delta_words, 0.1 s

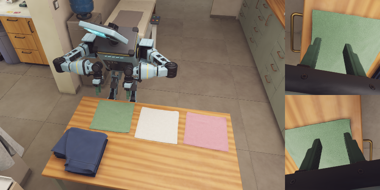R -349 1128 1204, -5 95 -31, 15 32 94, 42. L -111 1131 1162, -4 95 -32, -15 -33 -93, 42. Base. Camera 2033, 0 69 72, 100 0 0

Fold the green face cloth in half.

R right 2 up 19 near 14 tipaway 6 ccw 1 tipright 1 L right 8 up 20 near 10 tipaway 5 ccw 1 tipright 1 B500500500
